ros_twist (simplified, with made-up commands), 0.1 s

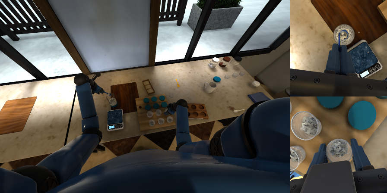R 458 -280 49, 24 24 -94, 70 -71 -1, 51. L 624 231 259, 30 -17 -94, -71 -70 -10, 6. Base. Head -10 57. Camera 99 -12 922, 53 -10 -84, -18 -98 0

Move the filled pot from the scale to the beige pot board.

right_twist: {linear: {x: 0.000, y: 0.000, z: 0.000}, angular: {x: 0.00, y: 0.00, z: 0.00}}
right_gripper: {position: 0.048}
left_twist: {linear: {x: 0.000, y: 0.000, z: 0.000}, angular: {x: 0.00, y: 0.00, z: 0.00}}
left_gripper: {position: 0.000}
cmd_vel: {linear: {x: 0.000, y: 0.000}, angular: {z: 0.00}}
head: {pan: 0.00, tilt: 0.00}
